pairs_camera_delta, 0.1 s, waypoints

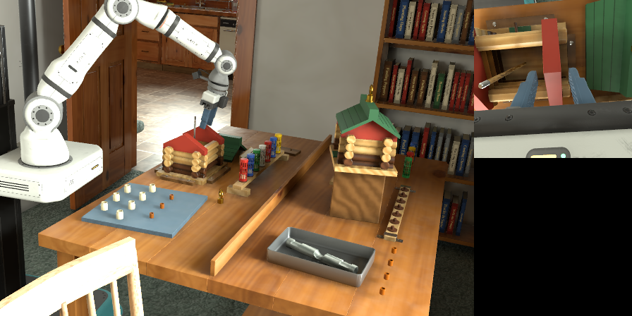R -105 -119 1915, -30 87 39, 37 -27 89, 43. Base. Camera 654, 6 -95 -32

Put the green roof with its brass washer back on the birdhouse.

position x=+5 y=-38 z=+26 rotation rx=+0.2 ry=+0.1 rz=+0.0 | base forward=+1 left=+0 turn_left=+0.0
